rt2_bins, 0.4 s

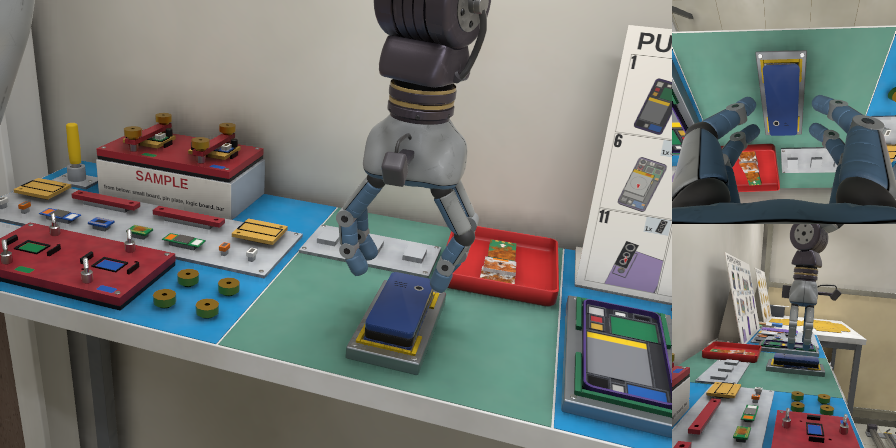R 752 -178 79, 0 0 -100, 0 100 0, 62, tips 18 -39 147, 18 39 146, -18 39 147, -18 -39 147. Camera 141 -288 391, 87 26 -41, 31 -95 6

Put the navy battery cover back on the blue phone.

0 99 135 179 128 128 128 132 128 128 128 128 128 128 128 128 128 128 128 128
